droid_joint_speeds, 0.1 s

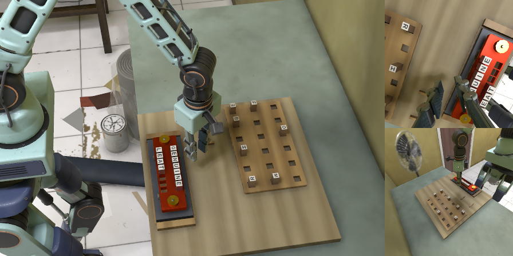R joints -9 29 -19 119 17 34 31, 445 -58 111, 0 0 -100, -80 -61 0, 26. Torso joints 408. Base. Camera 324 -823 1162, 9 62 -78, 99 -15 0

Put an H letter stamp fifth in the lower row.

[0.23, 0.44, 0.42, -0.88, -0.37, 0.41, -1.09, 0.81, 0.000, 0.000, 0.000, 0.00]
